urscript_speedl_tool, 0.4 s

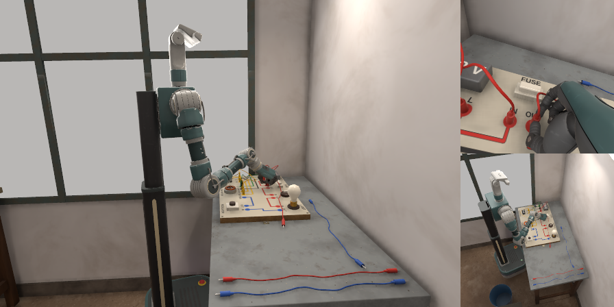R 193 477 1350, 5 94 35, 99 -1 -12, 1, tips 20 35 106, 19 58 108, 7 45 63, -10 43 55, -22 42 50. Base. Camera 1323, 0 22 98, 100 2 0

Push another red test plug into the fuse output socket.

speedl(in_tool([-0.007, -0.003, 0.017, 0.01, -0.02, 0.01]), a=5)
rq_move(255)
set_thumb([0.001, 0.014, -0.009])
set_index([0.002, -0.013, -0.009])
set_middle([0.000, 0.000, 0.000])
set_ring([0.000, 0.000, 0.000])
set_little([0.001, 0.000, 0.003])
set_base([0.000, 0.000, 0.000])
